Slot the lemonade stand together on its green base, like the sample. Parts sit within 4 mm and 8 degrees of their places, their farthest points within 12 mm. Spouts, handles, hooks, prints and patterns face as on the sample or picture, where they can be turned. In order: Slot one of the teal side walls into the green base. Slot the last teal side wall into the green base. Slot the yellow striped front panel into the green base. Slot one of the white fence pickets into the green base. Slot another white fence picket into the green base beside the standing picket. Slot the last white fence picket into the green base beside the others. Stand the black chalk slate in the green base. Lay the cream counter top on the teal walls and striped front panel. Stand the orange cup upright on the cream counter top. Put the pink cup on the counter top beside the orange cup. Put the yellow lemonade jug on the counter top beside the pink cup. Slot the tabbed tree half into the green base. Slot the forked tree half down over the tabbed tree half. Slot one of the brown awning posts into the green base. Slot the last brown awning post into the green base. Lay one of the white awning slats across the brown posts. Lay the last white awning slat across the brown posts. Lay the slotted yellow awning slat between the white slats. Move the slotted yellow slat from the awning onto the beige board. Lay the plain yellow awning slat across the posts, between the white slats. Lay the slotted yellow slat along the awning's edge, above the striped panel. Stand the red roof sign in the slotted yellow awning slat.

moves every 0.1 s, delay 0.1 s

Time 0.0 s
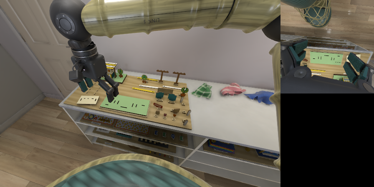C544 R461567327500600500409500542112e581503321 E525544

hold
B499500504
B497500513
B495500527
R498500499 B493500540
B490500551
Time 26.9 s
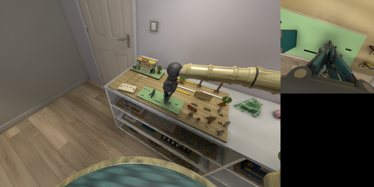C544 R547636386499600500584501446005e647557321 E509544

hold
hold
R500512500
R500514500
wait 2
R500507500500500500511
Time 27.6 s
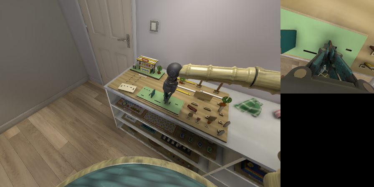C544 R547636386499600500584501446005e647557322 E509544

R500504500
R500500501
hold
R499498499
hold
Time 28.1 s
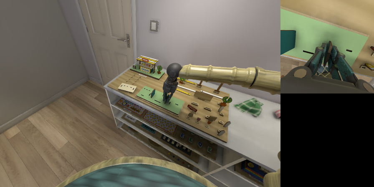C544 R547637386499600500584501446017e647557321 E509544

hold
hold
R500487500e502498498
R500475500500500500517
R501469500500502500500
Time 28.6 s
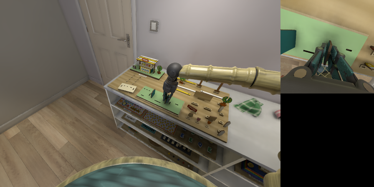C544 R547633386499600500584501446017e647556320 E509544

R505471501500505500500
R519476503499511500500
R535481505499519500500e518495479
R551487506500528500500e523498472
R559492507500535500500e525501469
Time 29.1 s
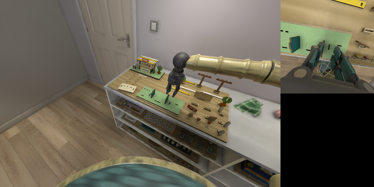C544 R555621387499600500574501433034e652551315 E509544

R562495508500540500500
R562498508499543499500
R562500508499543499500
R561501508500542499500e517506474
R559504508500539499500
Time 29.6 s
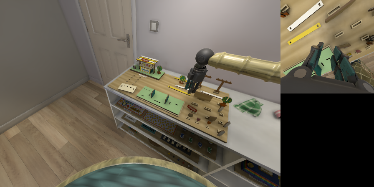C544 R588619392499600500509500400034e664551298 E509544

R556507508500534499500
R546510507500526499500
R534513504500518499500
R519515502500511499500
R507513501500505500500
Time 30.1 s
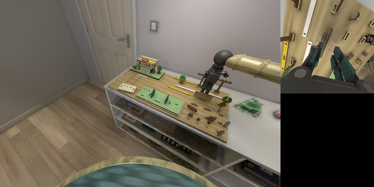C544 R616624395499600499452499412034e670555288 E509544

R500508501
R499502500
hold
hold
R499506501501500499488
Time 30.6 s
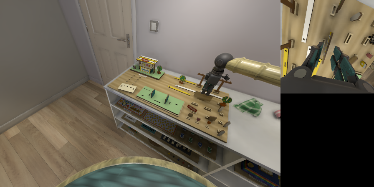C544 R617627396499600499450499413034e670556288 E509544

R499514501
R499520500500500500500
R500521500e500512503
R500517500e500509502
R499512500e500504501
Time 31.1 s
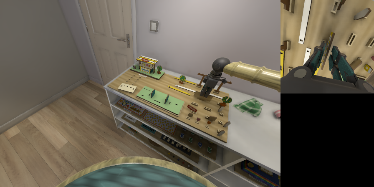C544 R617635396500600500450500413022e670559289 E509544

R499505500e500503501
Re500500500
hold
hold
R499499500500500500478
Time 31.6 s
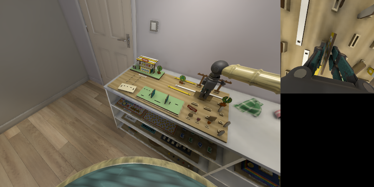C544 R617638396500600500450500413022e670560289 E509544

hold
hold
hold
hold
hold
R499488500
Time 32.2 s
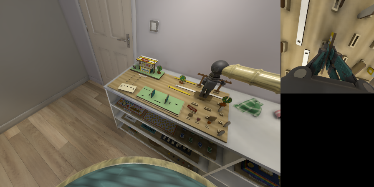C544 R617638396500600500450500413005e670560289 E509544

R499475500
R499459499
R498450499500498500500e500486496
R495450499500491500500e498487500
R489459499499482500500
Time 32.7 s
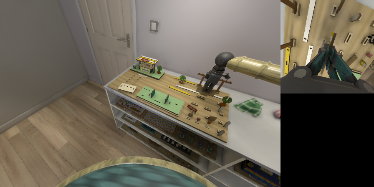C544 R617622396499600501451500413005e670554288 E509544

R475473498499473499500
R461485497500467499500
R454494495500461500500
R454498495500458501500e490501518
R455500495500457500500
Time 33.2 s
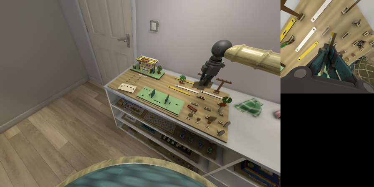C544 R600609394500600500510500400005e666549294 E509544

R456501496500457500500
R457500496500456500500
R458500495500456501500e487502520
R460499496500457501500e487504520
R460500496499457500500
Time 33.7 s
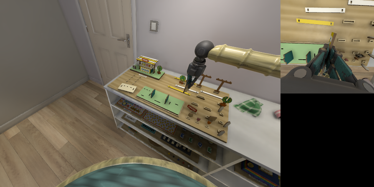C544 R577609392500600500579500439005e659549305 E509544

R459500496500456500500
R458499496500456500500
R458499495500457500500e482502522
R457500495500457500500e481505523
R455501496500456501500
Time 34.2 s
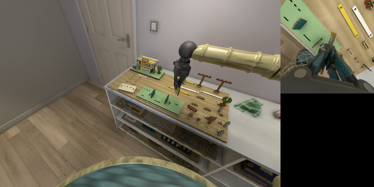C544 R557609389500600500600499507005e651549315 E509544

R453501496500457500500
R455505495500461500500
R461512496500466500500e478508522
R475525497500474501500e487517515
R488537499499481501500e493521510
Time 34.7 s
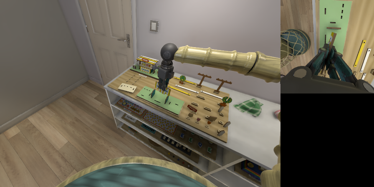C544 R532613387500600500564499577005e637552329 E509544

R496539500500489500500e497520506
R499533500e500517503
R500524499
R500515499
R500507499
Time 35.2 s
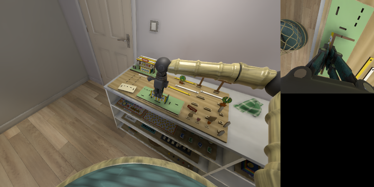C544 R530630387500600500553500585005e637560331 E509544

hold
hold
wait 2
R500501501
R501502502499500501500
R501503501
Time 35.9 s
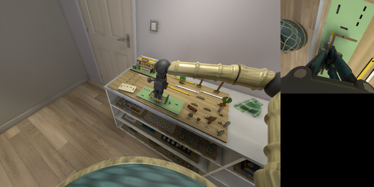C544 R531632387500600500553500585005e637561331 E509544

R501504501
R500505500
R500506500
hold
R500501500
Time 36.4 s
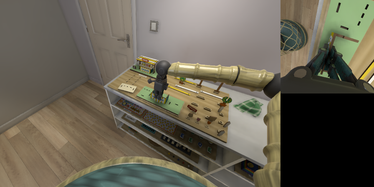C544 R531634387499600499553501585005e637562331 E509544

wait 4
R500501500
hold
hold
R500506500
R500511500
R500513500
R500511500
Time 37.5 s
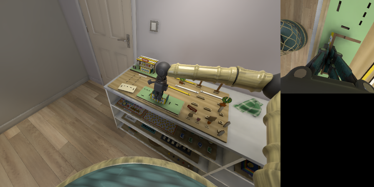C544 R531636387499600499553501585005e637563331 E509544

R500509500
hold
hold
R501506500500500500511
R501503500
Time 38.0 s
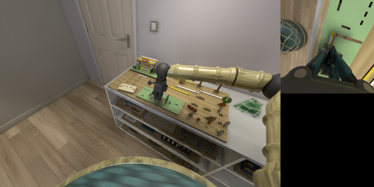C544 R531637387499600500553501585005e637563331 E509544

R500502500
hold
hold
hold
hold
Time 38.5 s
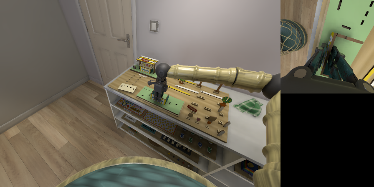C544 R531638387499600500553501585017e637563331 E509544

hold
hold
R500488500
R500477500500500500517e503492497
R502472498
R506474494
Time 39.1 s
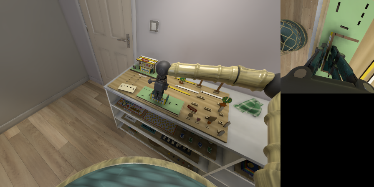C544 R531633387499600500553501585018e637561330 E509544

R519476486500499500500
R532482476
R542487469500498500500e538498462
R547492466499497500500e541502456
R548495464499497500500e540503452
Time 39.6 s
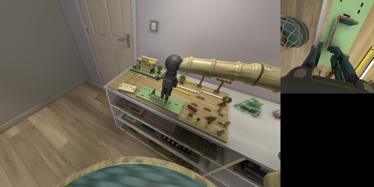C544 R544621378499600500552500586034e649556319 E509544

R548496463e538503449
R548498463500498499500e536504446
R549499464499497499500e534508444
R549500464499497500500
R549501464499497500500
